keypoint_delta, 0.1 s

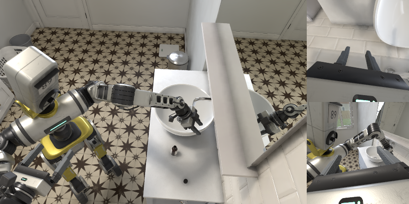R -304 590 259, 30 14 94, 94 -20 -27, 110. L 240 918 531, 62 76 -20, 30 0 95, 48. Camera 1215, 0 79 61, 100 0 0

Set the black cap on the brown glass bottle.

R500500500 L532532482523459554531501559
